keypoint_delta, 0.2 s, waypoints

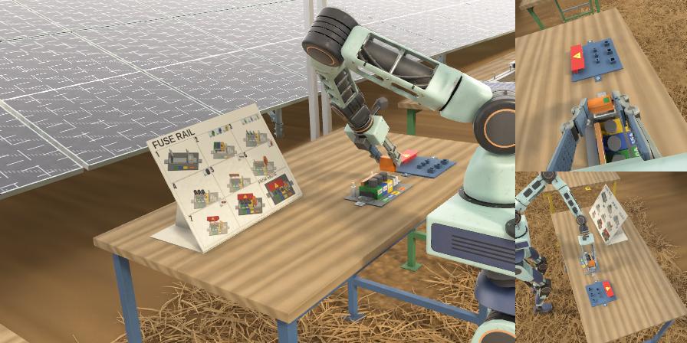R 326 547 1630, 45 73 51, 75 -1 -66, 47. Base. Camera 1491, -3 32 95, 100 8 0

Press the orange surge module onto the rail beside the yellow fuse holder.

R500502500506500493492500505
